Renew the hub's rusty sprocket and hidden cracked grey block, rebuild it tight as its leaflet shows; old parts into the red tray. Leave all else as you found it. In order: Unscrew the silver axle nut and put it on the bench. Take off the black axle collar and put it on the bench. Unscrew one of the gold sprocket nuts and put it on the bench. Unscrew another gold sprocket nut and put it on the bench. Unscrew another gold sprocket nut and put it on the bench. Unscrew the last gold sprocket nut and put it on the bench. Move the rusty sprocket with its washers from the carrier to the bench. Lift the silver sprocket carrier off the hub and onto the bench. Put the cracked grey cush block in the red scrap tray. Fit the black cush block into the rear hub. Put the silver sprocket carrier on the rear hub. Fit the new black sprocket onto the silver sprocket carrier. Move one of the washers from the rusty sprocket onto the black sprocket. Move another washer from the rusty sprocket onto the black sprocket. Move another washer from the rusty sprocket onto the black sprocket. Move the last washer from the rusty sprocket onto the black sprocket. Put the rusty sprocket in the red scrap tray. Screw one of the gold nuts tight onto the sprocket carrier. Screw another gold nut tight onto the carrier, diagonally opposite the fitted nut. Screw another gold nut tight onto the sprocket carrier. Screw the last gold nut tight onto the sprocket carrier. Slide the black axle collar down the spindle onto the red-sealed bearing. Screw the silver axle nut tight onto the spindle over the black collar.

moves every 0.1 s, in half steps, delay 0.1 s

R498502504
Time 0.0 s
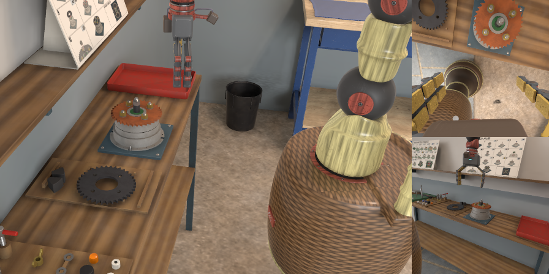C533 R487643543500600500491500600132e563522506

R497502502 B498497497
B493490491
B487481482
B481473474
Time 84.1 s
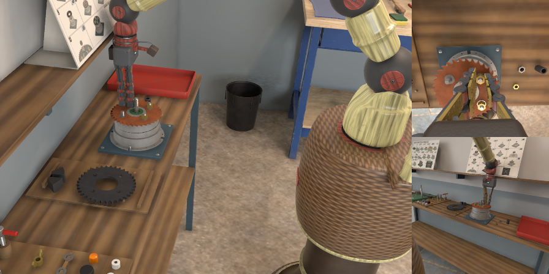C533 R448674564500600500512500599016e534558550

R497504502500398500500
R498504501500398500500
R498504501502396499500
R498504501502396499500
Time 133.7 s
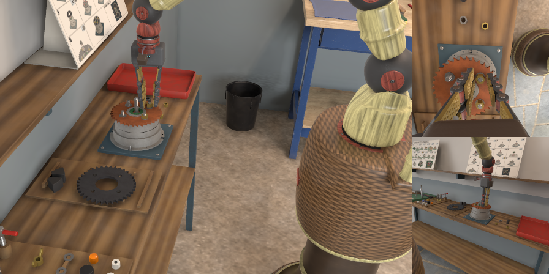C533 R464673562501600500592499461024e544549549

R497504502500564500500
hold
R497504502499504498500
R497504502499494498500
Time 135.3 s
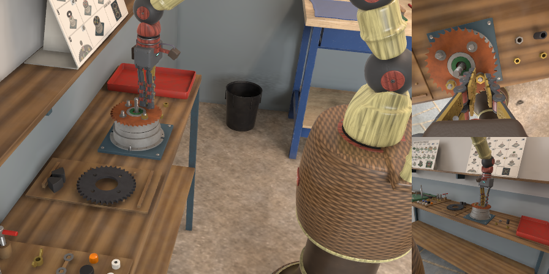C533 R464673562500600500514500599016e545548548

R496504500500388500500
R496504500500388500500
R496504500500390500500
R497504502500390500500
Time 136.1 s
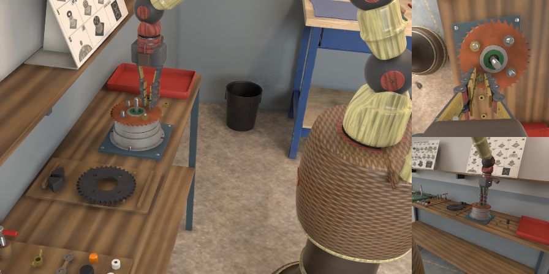C533 R464673562500600499400500503016e545548549

R497504502500436500500
R497504502500478500500
hold
hold
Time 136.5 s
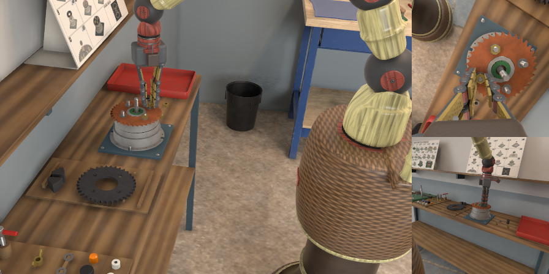C533 R464673562500600499406500465016e545548549

R497504502500500500510
R497504502500500500508
hold
R497504502500508500500
R495504503500546500500
R495504503500588500500
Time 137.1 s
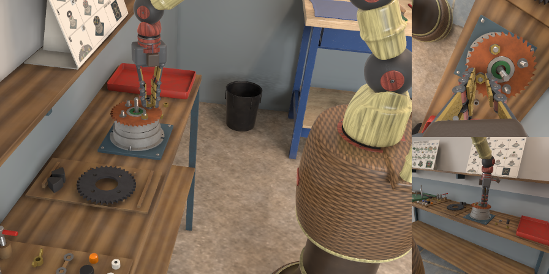C533 R464673562499600499402499479024e545548549

R497504502500608500500
R497504502499610498500
R497504502499612498500
R495504503500612500500
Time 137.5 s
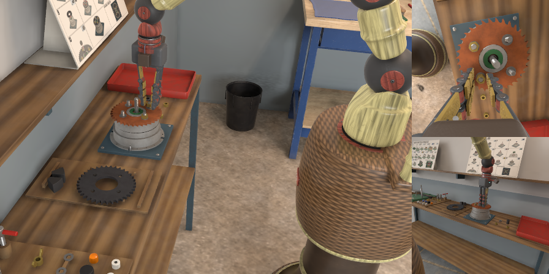C533 R464673562499600499412500548024e545548548

R497504502500610500500
R498504504499610498500
R496504505499612498500
R495504503500612500500
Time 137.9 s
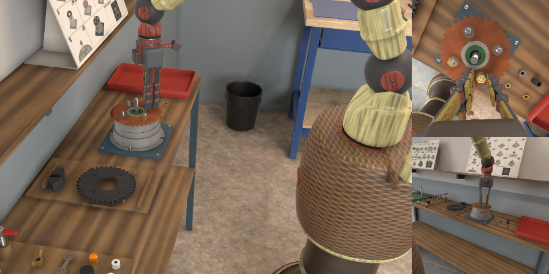C533 R465673562500600500477500597024e545548548

R497504502500610500500
R497504502499610498500
R497504502499612498500
R495504503500612500500
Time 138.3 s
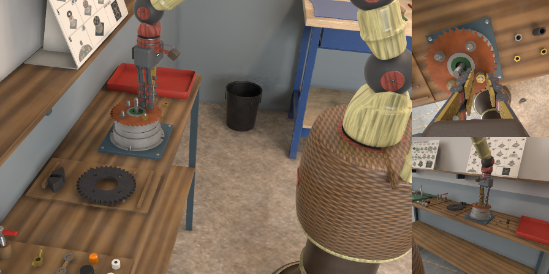C533 R464673562500600500557500582024e545548548

R497504502500610500500
R498504504500610500500
R498504504499612498500
R495504503499612498500
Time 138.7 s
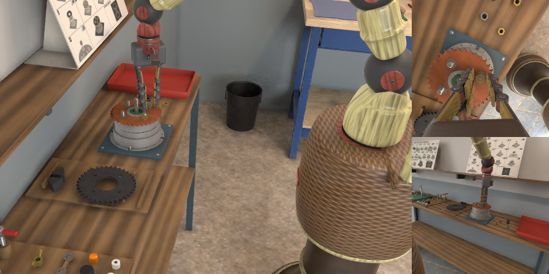C533 R465673562501600500599499513024e544548548

R495504503500610500500
R497504502500602500487
R497504502500564500500
R497504502500524500500
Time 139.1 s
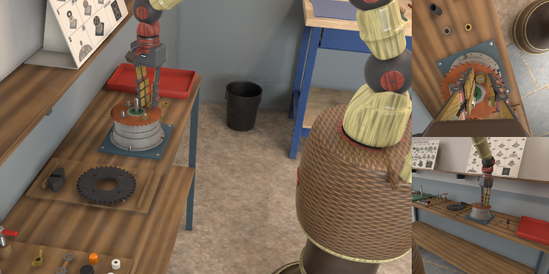C533 R464673562501600500580499440024e544548549

hold
R497504502500492500500
R497504502499454498500
R497504502499412498500
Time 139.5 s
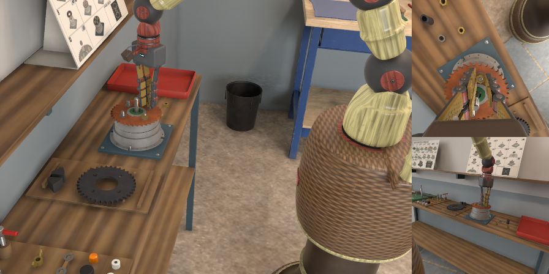C533 R464673562500600500581499442017e544548549

R497504502500392500493
R497504502500388500504
R497504502500388500500
R497504502500390500500
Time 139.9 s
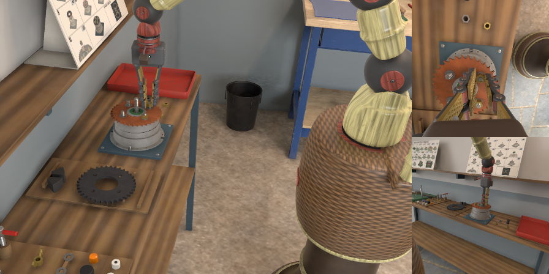C533 R464673562500600500598500518017e545548548

R497504502499390498500
R497504502501390497500
R497504502500388500500
R497504502500388500500
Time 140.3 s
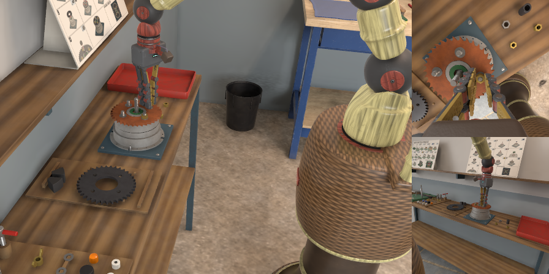C533 R464673562500600500553500585016e545548548

R497504502500390500500
R495504503502390499500
R495504503502388499500
R497504502500388500500
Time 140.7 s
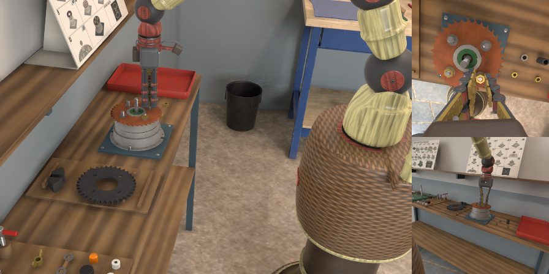C533 R464673562499600500472499596016e545548548

R497504502499390498500
R497504502500390500500
R495504503500388500500
R497504502500388500500
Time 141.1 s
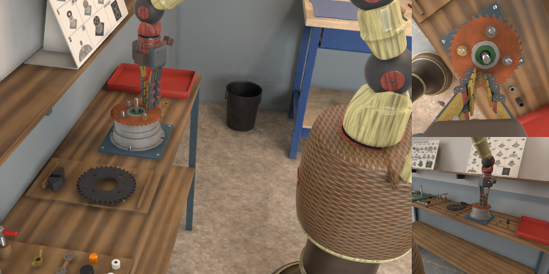C533 R464673562499600499406499534016e545548549

R495504503500390500500
R495504503500398500500
R495500503500436500500
R497498502500476500500
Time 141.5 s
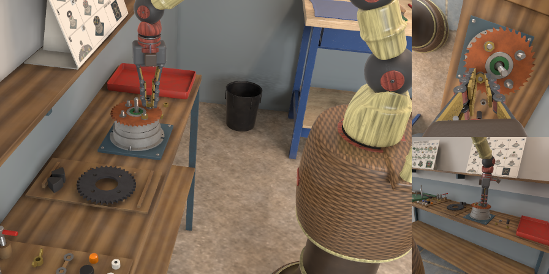C533 R464673562500600499405499469016e545548549

R497498502
hold
hold
R495498503
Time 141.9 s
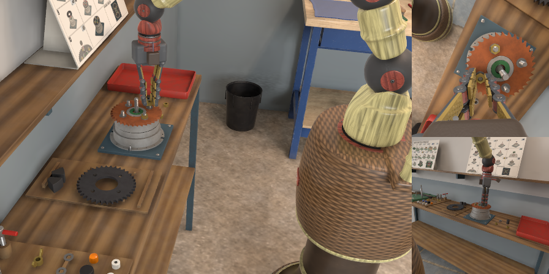C533 R464672562499600499407499464016e545548549

R495488503
R499476505500504500500
R502470511500512500500
R510484529501534497500
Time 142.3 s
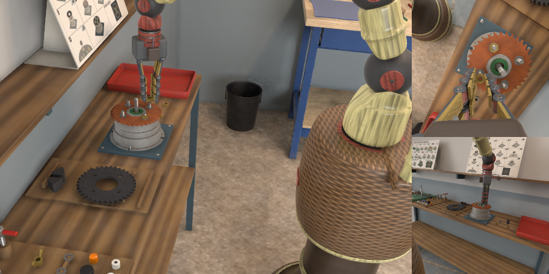C533 R465667563499600499405498468016e548545548

R521506550501558497500
R530530569499580498500
R536542579500594500500
R541548583500600500500
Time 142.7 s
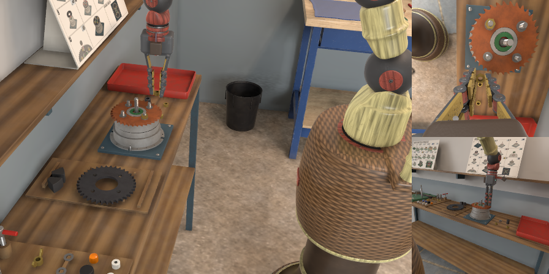C533 R472671576499600499403499524016e550546555

R541548583502602499500
R541550583501604497500
R541550583501604497500
R539548584502602499500
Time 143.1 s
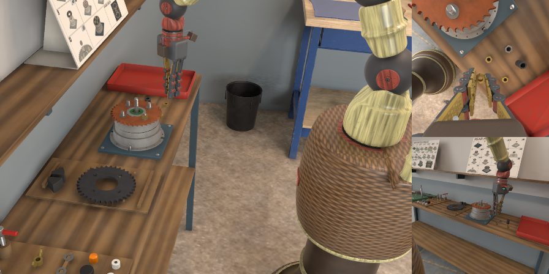C533 R482681594499600499448500585016e551550565

R537546581502598499500
R532550569502586499500
R525552553502566499500
R512552532502538499500
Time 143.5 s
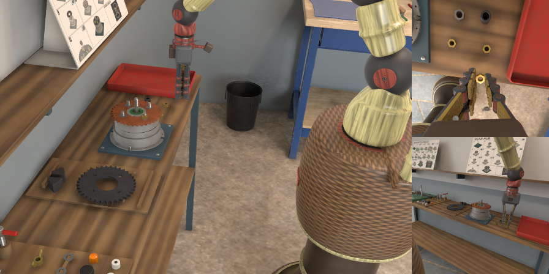C533 R490691608500600500509500600016e551556574

R501548513502516499500
R496538505
R497528502
R498518504500500500500
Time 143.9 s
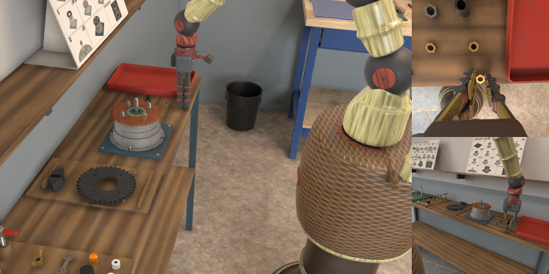C533 R491699609500600501516499599016e549560576

R498512504
R496508505
hold
hold
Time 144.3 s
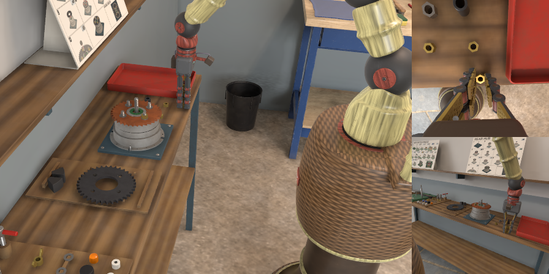C533 R491699609500600500516500599016e549561576

R498504504500500500500
hold
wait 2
R498504504500500500511
hold
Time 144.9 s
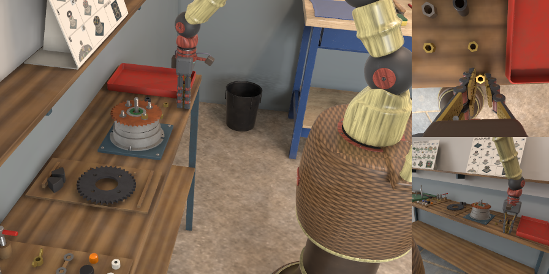C533 R491699610499600501516500599016e549560576

hold
hold
hold
R497504502
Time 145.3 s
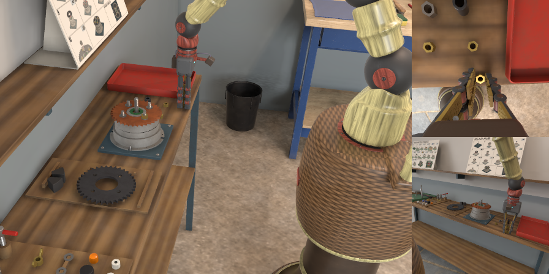C533 R491699610499600501516500599028e549560576

hold
hold
hold
R495498503499500498500
R493492504
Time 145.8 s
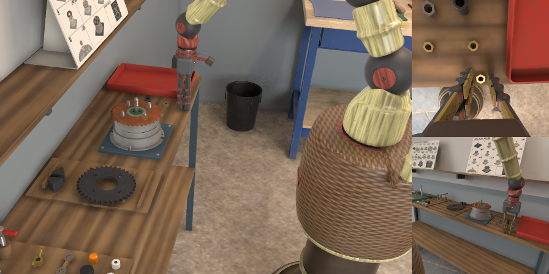C533 R491699609500600500516500599028e549560576

R493478504
R496466500500504500500
R491458489500520500500
R485458474499540498500
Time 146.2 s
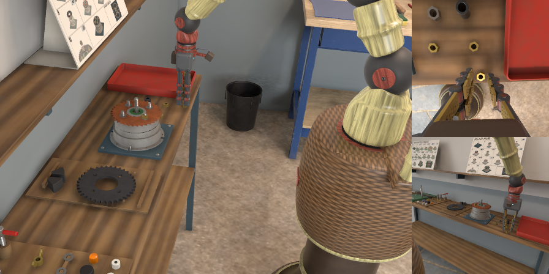C533 R491693609499600500519500598028e551556573

R473462455499564498500
R467464441499584498500
R464466433499594498500
R463466431500598500500
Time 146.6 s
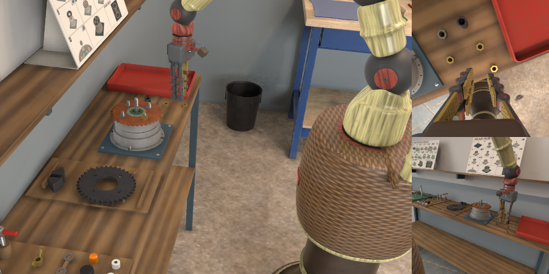C533 R485684598500600501566499575028e551550565

R465468430500600500500
R465466430497600499500
R465466430497600499500
R463466431498598501500
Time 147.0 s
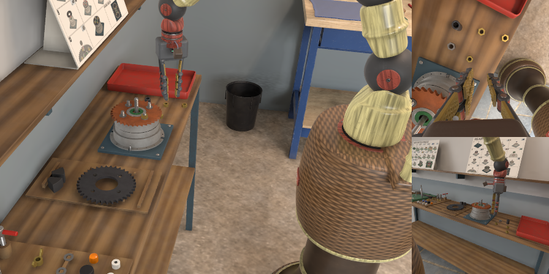C533 R478676582501600500599499511028e551546556

R462468429498594501500
R462470425497586499500
R459460417499564498500
R456452412499540498500
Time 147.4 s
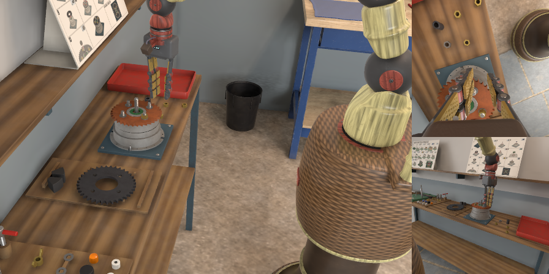C533 R471668565501600500585499447028e550543548

R457468416498520501500
R463496427
R474528453
R485544479
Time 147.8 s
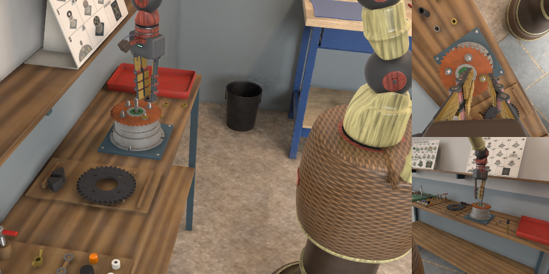C533 R463662548501600500577500436028e547543541

R492536495
hold
hold
hold
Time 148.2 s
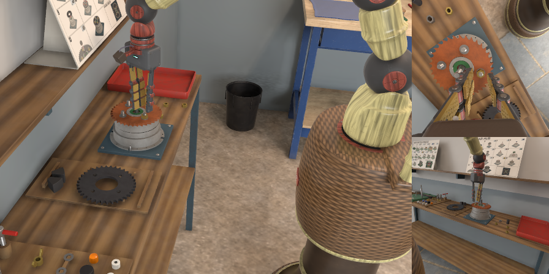C533 R462667546501600500577499436028e546545541

R498512504499498498500
R496522505499496498500
R496530505500496500500
R498532504500496500500
